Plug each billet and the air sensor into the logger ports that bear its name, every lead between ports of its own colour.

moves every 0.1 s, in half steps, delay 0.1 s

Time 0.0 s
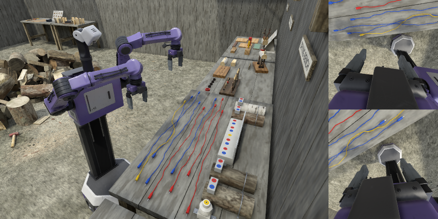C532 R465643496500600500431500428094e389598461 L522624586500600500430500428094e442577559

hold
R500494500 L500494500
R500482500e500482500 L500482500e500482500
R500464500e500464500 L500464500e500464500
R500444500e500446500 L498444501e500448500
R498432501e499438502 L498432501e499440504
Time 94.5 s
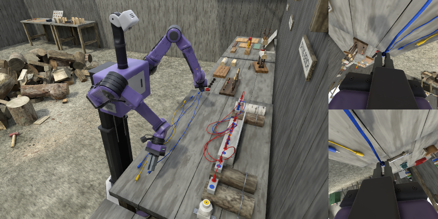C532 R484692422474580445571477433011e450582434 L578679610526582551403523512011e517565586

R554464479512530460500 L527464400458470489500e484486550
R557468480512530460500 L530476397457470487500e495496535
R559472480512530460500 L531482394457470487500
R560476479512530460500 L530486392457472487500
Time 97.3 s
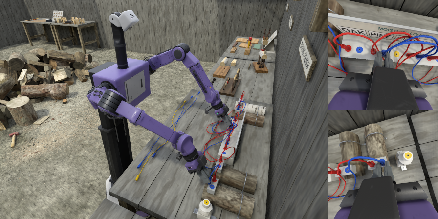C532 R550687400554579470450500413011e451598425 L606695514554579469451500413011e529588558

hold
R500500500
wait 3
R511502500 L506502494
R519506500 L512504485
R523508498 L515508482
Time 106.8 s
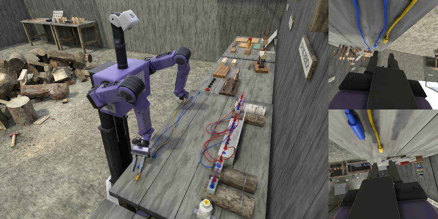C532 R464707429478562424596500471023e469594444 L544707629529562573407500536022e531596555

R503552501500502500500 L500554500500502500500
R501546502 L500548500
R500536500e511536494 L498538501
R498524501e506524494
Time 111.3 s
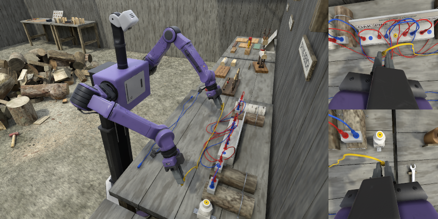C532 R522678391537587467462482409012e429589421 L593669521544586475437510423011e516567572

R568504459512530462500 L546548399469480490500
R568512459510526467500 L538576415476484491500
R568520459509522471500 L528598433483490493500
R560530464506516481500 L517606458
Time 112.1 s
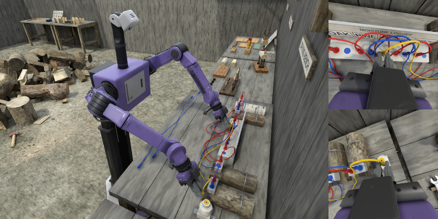C532 R540685381550579465442500418012e443598421 L601694504552579467446500416011e525588553

hold
hold
R501500502
hold
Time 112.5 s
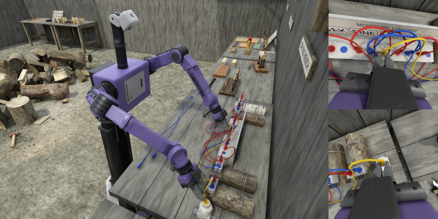C532 R540686380550579464442500418012e444599421 L601696504552579467446500416011e525589552

hold
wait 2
R510500499 L506502492
R518502498 L511504483
R520506497 L512506481
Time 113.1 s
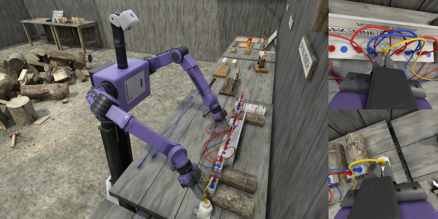C532 R541686380551579464442500418012e445600421 L601696503552579467446500416011e526590552

R516508499 L511508483
R510510499 L506510492
R504510499 L503510497
R500516500501500502500 L500516500
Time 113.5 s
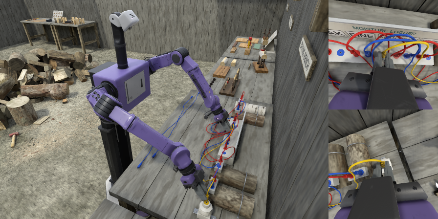C532 R544688380550579464442500418012e447601421 L603697501552579467446500416011e526593551

R500520500 L500520500
L500516500501500502500
R500512500
hold
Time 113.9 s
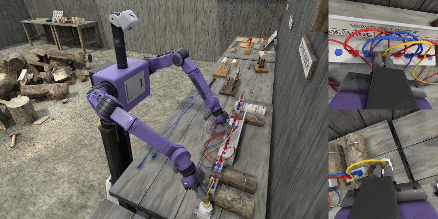C532 R544689380550579464442500418012e448602422 L603699501552578466446500416011e527594551

hold
hold
hold
R500512500503500501500 L500512500
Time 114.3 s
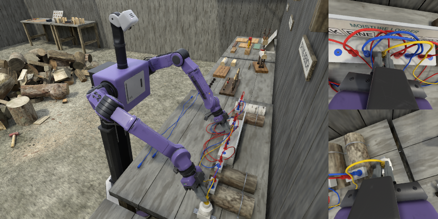C532 R544690380550579464442500418012e448603422 L603699501552579466446500416011e527594551

R500518500503500503500e500518494 L501520497503500503500
R502528499504500505500 L501528497
R502534499 L501534497504500505500
R502536499 L501534497
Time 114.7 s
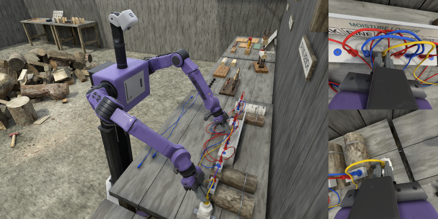C532 R544691380550579465442500418012e449604421 L603701501552579467446500416011e527596550

hold
hold
hold
R500514500503500503500 L499514498503500503500
R498506501503500501500 L500506500501500502500
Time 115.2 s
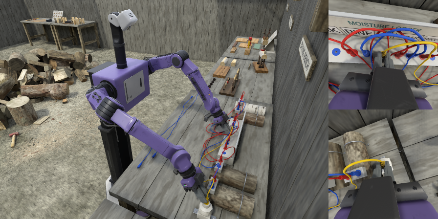C532 R544692380550579464442500418012e449605421 L603701501552579467446500416011e528597550

R498500501500500500500 L500500500500500500500
R498496501 L500496500499500498500
R498494501 L500494500
hold
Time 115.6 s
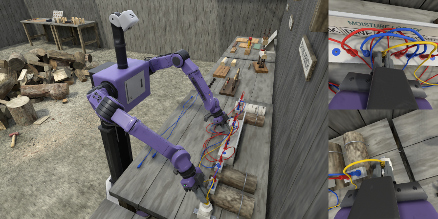C532 R544692380550579465442500418012e448603421 L603701501552579467446500416011e527595550

hold
R498494501499500498500
hold
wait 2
R498494501499500498511 L500494500499500498511
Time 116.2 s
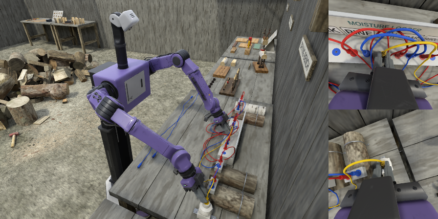C532 R544692380550579465442500418012e448603421 L603701501552579467446500416011e527595550

hold
hold
L496502501
hold
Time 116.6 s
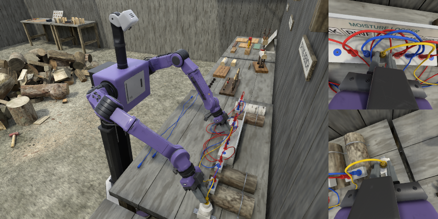C532 R543690380551578464442500418023e448603421 L603700501553578467446500416022e527595549

hold
hold
hold
R487480511 L480472515
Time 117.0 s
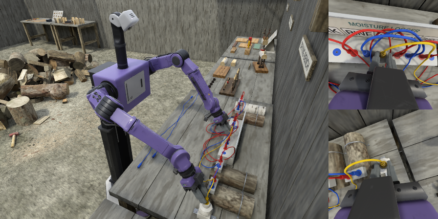C532 R543691380551578464442500418023e448603421 L603701501553578467446500416022e526595549

R475462519499500503500 L462444530503502501500
R461442533498496507500 L446420559507504502500
R449436543498490511500e442448499 L440418584514510504500
R444442553495484521500e441454500 L447432609523516507500
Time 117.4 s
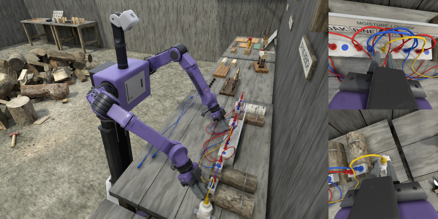C532 R538684384549579465444498417023e442596421 L596691508552580468445502417022e522582554

R444452560493476530500 L458452623531520510500
R446468565492472537500 L473476628536522513500
R449478566493470541500 L482492631537524515503
R450490568491470541500 L488502631539524514500
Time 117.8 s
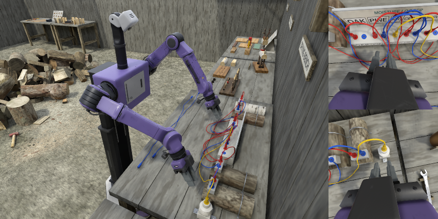C532 R530677393540585467457486411023e435589422 L590685527543587477435513425026e520572568

R452496570491470541503 L491504632538526512500
R453504571491468541500e505476515 L493506632538524512500
R455510571491468541500e514480516 L493508632538524512500e513492568
R457514570491468541500e519482519 L494508629538524512500e511494562
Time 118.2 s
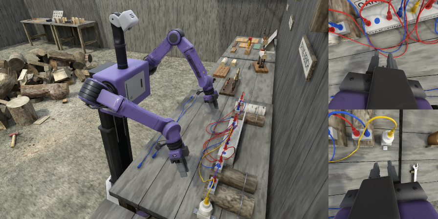C532 R521677406524591468480472406026e435585425 L588685551534594492423523440025e522569580

R459518571491470541500e527480522 L494508629538524512500e508496554
R459516571491470541500e532480525 L494508629538524512500
R459516571491470541500e535482528 L495508631538524512500
R459516569491470541500e538484529 L494508629538524512500
